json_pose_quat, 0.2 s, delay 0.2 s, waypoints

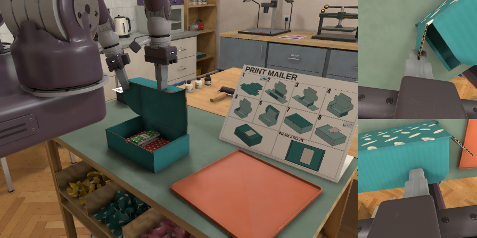R 469 13 254, 1 0 -100, 1 -100 0, 0. L 487 228 203, 17 -18 -97, -75 -66 -1, 2. Base. Camera -140 -610 524, 67 61 -41, 67 -74 -2
{"right": {"position": [0.469, 0.013, 0.254], "rotation": [0.001, 1.000, 0.007, 0.006], "gripper": 0.000}, "left": {"position": [0.487, 0.228, 0.203], "rotation": [0.047, 0.904, -0.409, 0.115], "gripper": 0.002}, "base": [0.000, 0.000, 0.000]}

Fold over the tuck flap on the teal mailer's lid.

{"right": {"position": [0.469, 0.013, 0.253]}, "left": {"position": [0.487, 0.228, 0.204], "rotation": [0.049, 0.904, -0.409, 0.118], "gripper": 0.025}, "base": [0.000, 0.000, 0.001]}
